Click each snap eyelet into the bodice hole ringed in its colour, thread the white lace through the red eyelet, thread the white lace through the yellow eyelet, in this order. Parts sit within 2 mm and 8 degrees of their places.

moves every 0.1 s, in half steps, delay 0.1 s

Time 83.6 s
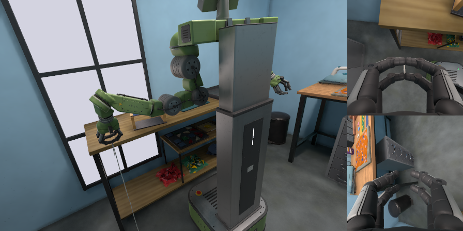C522 R709601558566572477425558468022t518481647i518519646m482519646r482481646e615575521 L410596427477591535583499556000t518505632i518495632m482493632r482505632e487563442

B498502500
B493506500
B486512500
B478519500
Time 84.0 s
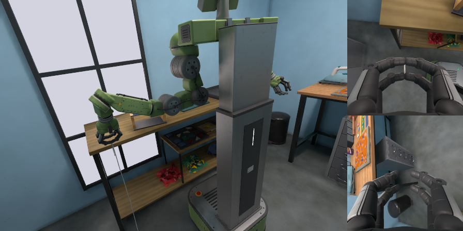C522 R709601556566572476425558468022t518481647i518519646m482519646r482481646e614575517 L410596424477591535583500556000t518505632i518495632m482493632r482505632e487563439

B471526500
B465532500
B459536500
B455540500
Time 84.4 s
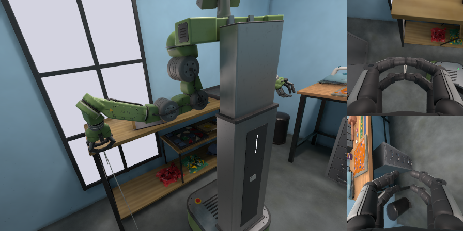C522 R704601535566572477425558468022t518481647i518519646m482519646r482481646e610575498 L405596404477591535583500556000t518505632i518495632m482493632r482505632e482563419

L500500498 B452542500
B450544500
B449545500
B450545500
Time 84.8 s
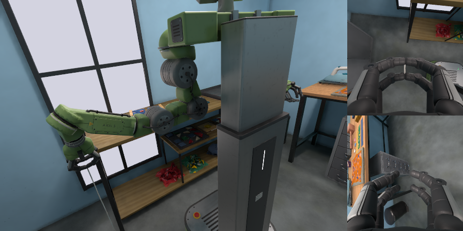C522 R699601511566572477425558468022t518481647i518519646m482519646r482481646e605575477 L400596379477591535583500556000t518505632i518495632m482493632r482505632e478563399

B451544500
B453541500
B456538500
B461534500
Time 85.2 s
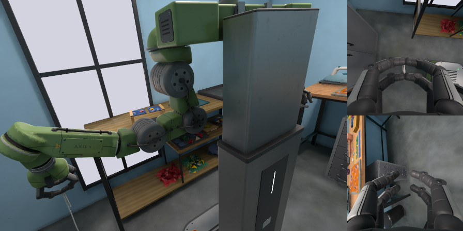C522 R692600480566572477425558469022t518481647i518519646m482519646r482481646e597575443 L393597348477591536583499556000t518505632i518495632m482493632r482505632e470563364

B467529500
B474523500
B481517500
B488511500
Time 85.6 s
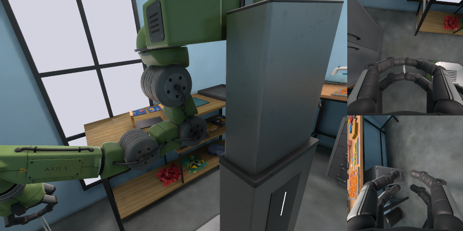C522 R688600464566572477425558469022t518481647i518519646m482519646r482481646e594575427 L389597332477590536583499556000t518505632i518495632m482493632r482505632e466563349

hold
hold
hold
hold
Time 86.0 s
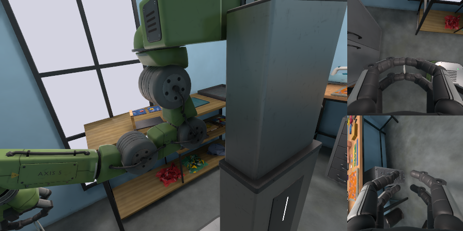C522 R688601463566572477425558468022t518481647i518519646m482519646r482481646e594575426 L389596332477591536583499556000t518505632i518495632m482493632r482505632e466563347

hold
hold
hold
hold
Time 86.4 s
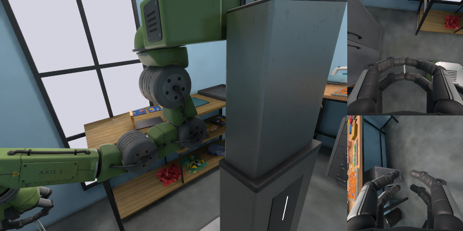C522 R688601463566572477425558468022t518481647i518519646m482519646r482481646e594575426 L389596331477591536583499556000t518505632i518495632m482493632r482505632e466563347

hold
hold
hold
hold
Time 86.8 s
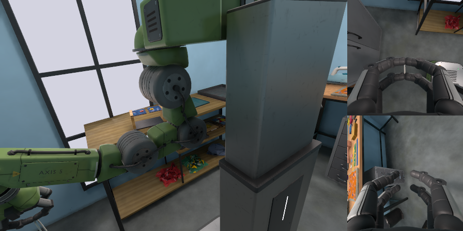C522 R688601463566572477425558468022t518481647i518519646m482519646r482481646e594575426 L389596332477591535583499556000t518505632i518495632m482493632r482505632e466563347

hold
hold
hold
hold
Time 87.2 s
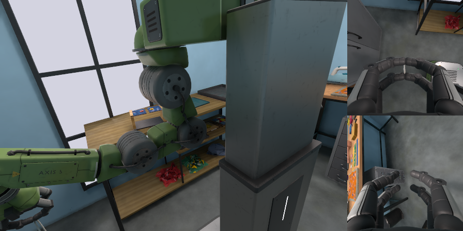C522 R688601463566572477425558468022t518481647i518519646m482519646r482481646e594575426 L389596332477591535583499556000t518505632i518495632m482493632r482505632e466563347

hold
hold
hold
hold
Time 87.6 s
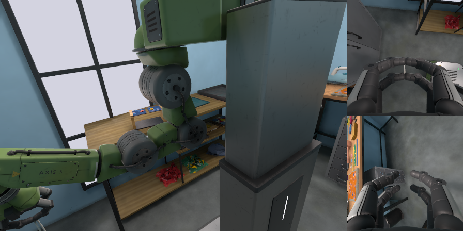C522 R688601463566572477425558468022t518481647i518519646m482519646r482481646e594575426 L389596332477591535583499556000t518505632i518495632m482493632r482505632e466563347

hold
hold
hold
hold
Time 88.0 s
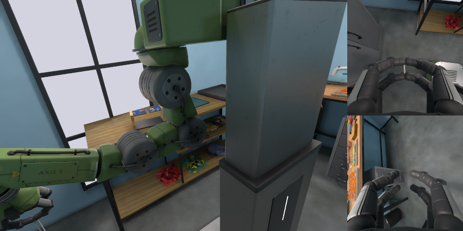C522 R688601463566572477425558468022t518481647i518519646m482519646r482481646e594575426 L389596332477591535583499556000t518505632i518495632m482493632r482505632e466563347

hold
hold
hold
hold
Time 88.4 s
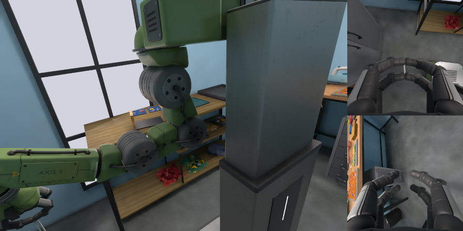C522 R688601463566572477425558468022t518481647i518519646m482519646r482481646e594575426 L389596332477591535583499556000t518505632i518495632m482493632r482505632e466563347

hold
hold
hold
hold
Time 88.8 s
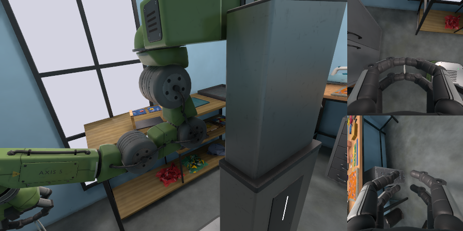C522 R688601463566572477425558468022t518481647i518519646m482519646r482481646e594575426 L389596332477591535583499556000t518505632i518495632m482493632r482505632e466563347

hold
hold
hold
hold
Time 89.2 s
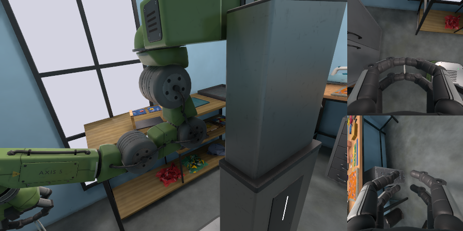C522 R688601463566572477425558468022t518481647i518519646m482519646r482481646e594575426 L389596332477591535583499556000t518505632i518495632m482493632r482505632e466563347

hold
hold
hold
hold
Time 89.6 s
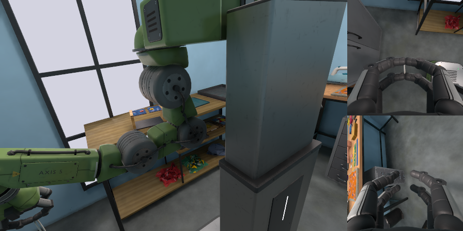C522 R688601463566572477425558468022t518481647i518519646m482519646r482481646e594575426 L389596332477591535583499556000t518505632i518495632m482493632r482505632e466563347

hold
hold
hold
hold
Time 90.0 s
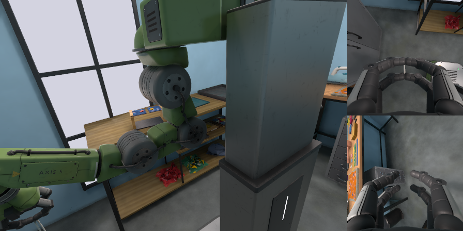C522 R688601463566572477425558468022t518481647i518519646m482519646r482481646e594575426 L389596332477591535583499556000t518505632i518495632m482493632r482505632e466563347

hold
hold
hold
hold
